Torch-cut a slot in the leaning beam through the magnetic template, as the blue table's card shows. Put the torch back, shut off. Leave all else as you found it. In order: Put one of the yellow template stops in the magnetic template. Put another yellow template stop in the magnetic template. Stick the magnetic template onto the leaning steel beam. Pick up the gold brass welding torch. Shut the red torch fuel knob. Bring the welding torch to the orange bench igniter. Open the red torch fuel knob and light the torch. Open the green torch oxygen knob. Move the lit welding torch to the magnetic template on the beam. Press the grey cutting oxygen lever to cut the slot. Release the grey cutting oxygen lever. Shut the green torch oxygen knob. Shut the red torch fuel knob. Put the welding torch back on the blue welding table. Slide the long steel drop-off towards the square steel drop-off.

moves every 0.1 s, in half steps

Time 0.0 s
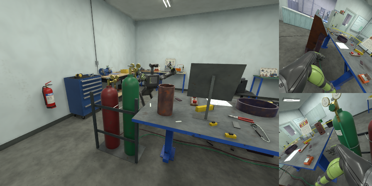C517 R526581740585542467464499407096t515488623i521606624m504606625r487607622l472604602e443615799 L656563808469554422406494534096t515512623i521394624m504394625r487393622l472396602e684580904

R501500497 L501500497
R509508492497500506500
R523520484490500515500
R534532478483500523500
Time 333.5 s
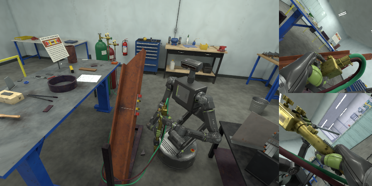C530 R567754498589489455455464418000t566561604i520534582m506529576r492525573l482525574e577743593 L562702503494500600600499506022t504476623i518423626m506455563r490457556l478458551e662724458

R498480501e497484497 L504478505e497484499
R499470503e497470497 L504466505e497472499
R499458503e497460497 L504456505e498462501
R499450503e497458499 L504448505e497458499
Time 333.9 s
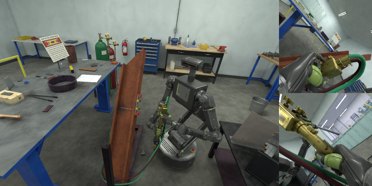C530 R567749498589489455455464418000t566561604i520534582m506529576r492525573l482525574e577738593 L562697503494500600600499506022t504476623i518423626m506455563r490457556l478458551e662719458

R499442503e499458503 L504440505e496454495
R499444503e499458503 L504442505e496456495
R499450503e497458499 L504448505e497458499
R499454503e497456497 L504450505e498458501
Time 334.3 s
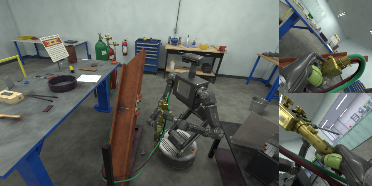C530 R567738498589489455455464418000t566561604i520534582m506529576r492525573l482525574e577730593 L562686503494500600600499506022t504476623i518423626m506455563r490457556l478458551e662709457

R499452503e497456497 L504450505e498458501
R499452503e497456497 L504450505e498458501
R499456503e494456496 L504454505e498460501
R499456503e494456496 L504452505e498460501
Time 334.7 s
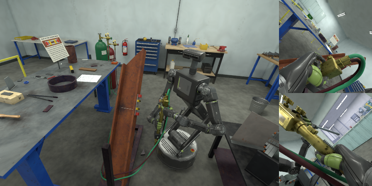C530 R567729498589489455455464418000t566561604i520534582m506529576r492525573l482525574e577720593 L562677503494500600600499506022t504476623i518423626m506455563r490457556l478458551e662700457

R499454503e497456497 L506452504e498460501
R499452503e497456497 L506450506e498460501
R499454503e497456497 L504452507e498458501
R499454503e497456497 L504452505e496458499
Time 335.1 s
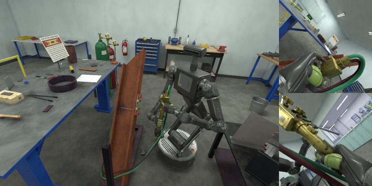C530 R567721498589489455455464418000t566561604i520534582m506529576r492525573l482525574e577711593 L562669503494500600600499506022t504476623i518423626m506455563r490457556l478458551e662691457

R499454503e496456495 L504452505e496460499
R501454502e496456495 L504452505e496460501
R501454502e495456497 L504452507e496460501
R499456503e494456496 L506454504e498460501
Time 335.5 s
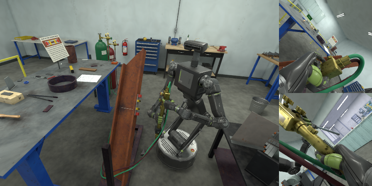C530 R567711498589489455454464418000t566561604i520534582m506529576r492525573l482525574e577702593 L562659503494500600600499506022t504476623i518423626m506455563r490457556l478458551e662682457

R499466503e493456492 L506464504e499464504
R499478503e495466491 L504476505e497476505
L504486507e497492505
hold
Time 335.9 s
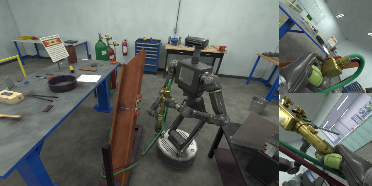C530 R567707498589489455455464418000t566561604i520534582m506529576r492525573l482525574e577695592 L562655503494500600600499506022t504476623i518423626m506455563r490457556l478458551e662676458

R501492502
hold
Lt511468489
R499494503 Lt511469490i502534489
L504500505498502501500t505485497i500517497
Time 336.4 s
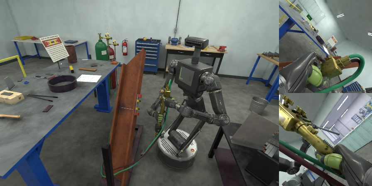C530 R567706498589489455455464418000t566561604i520534582m506529576r492525573l482525574e577696593 L562655503494500600600499506022t504476622i517423626m506455563r490457556l478458551e662677458

L504502505t501500500i501500500
L504502507t500502500i501498500
Lt501505500i502497500
L505502490t503517501i500491500m500501503r500501502l500501502
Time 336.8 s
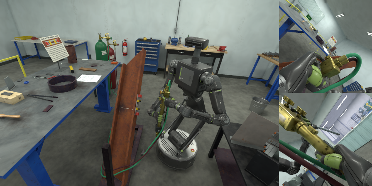C530 R567708498589487456454466418000t566561604i520533582m506528576r492524573l481525573e577696592 L562655504494500600600500506027t504477622i518416626m506455563r490457556l478458551e662677458

L506502467t507515501i498491500m500500506r500503504l500501503
L505502450t508511501i497493499m500500506r500502506l501502506
L504500448t507503501m500500506r500501504l500500504
L504498455t505501501i498500500m500501505r500500502l500500502
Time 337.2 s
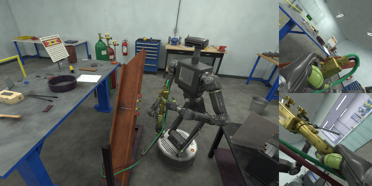C530 R567707498589485456454466418000t566562603i520534582m506528575r492524573l481525573e577695592 L563655495495500600600500505046t511492624i516407625m506455569r490460561l478460555e662675457

L504498465i499505501m500501505r500500502l500500502
L504496480i500508500
L503498495i501507500r500500502
Lt501499500r500500502l501500502
